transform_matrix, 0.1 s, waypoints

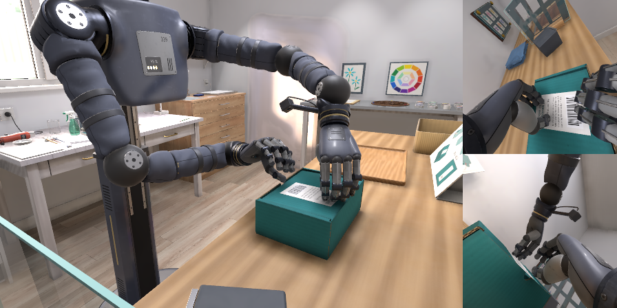R 512 -9 960, 77 -49 -41, 47 -1 88, 15, tips 15 32 124, 21 62 125, 4 61 125, -13 62 121, -27 64 109. L 612 -23 944, 3 0 -100, -39 92 -1, 27, tips 19 -26 123, 21 -67 124, 4 -69 124, -13 -72 122, -28 -74 109. Base. Camera 755 -584 1195, -54 79 -29, 83 56 -2
right matrix: 0.438 0.470 0.766 0.512 0.871 -0.010 -0.492 -0.009 -0.224 0.883 -0.413 0.960; gripper: 0.015; thumb: 0.015 0.032 0.124; index: 0.021 0.062 0.125; middle: 0.004 0.061 0.125; ring: -0.013 0.062 0.121; little: -0.027 0.064 0.109
left matrix: -0.921 -0.388 0.027 0.612 -0.389 0.921 -0.002 -0.023 -0.024 -0.012 -1.000 0.944; gripper: 0.027; thumb: 0.019 -0.026 0.123; index: 0.021 -0.067 0.124; middle: 0.004 -0.069 0.124; ring: -0.013 -0.072 0.122; little: -0.028 -0.074 0.109
base: 0.000 0.000 0.000

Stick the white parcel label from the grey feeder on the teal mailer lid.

right matrix: 0.435 0.475 0.765 0.516 0.870 -0.003 -0.493 -0.009 -0.232 0.880 -0.414 0.958; thumb: 0.014 0.032 0.125; index: 0.021 0.061 0.126; ring: -0.012 0.060 0.121; little: -0.027 0.063 0.109
left matrix: -0.922 -0.387 0.019 0.613 -0.387 0.922 0.013 -0.018 -0.023 0.004 -1.000 0.927; gripper: 0.033; thumb: 0.015 -0.024 0.124; index: 0.021 -0.070 0.125; middle: 0.004 -0.070 0.125
